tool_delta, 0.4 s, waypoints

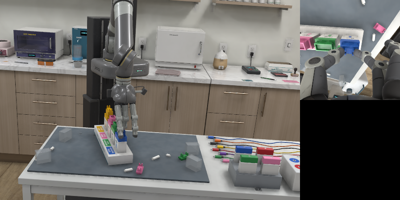R -83 530 1322, 0 100 1, 33 1 -95, 22, tips 0 -26 176, 30 95 176, 0 19 176, -30 105 172. Base. Camera 697, 2 30 95, 100 -6 0

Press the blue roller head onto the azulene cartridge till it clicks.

R504510469500500505532t500487500i500520489m500518501r500512491 B500500500
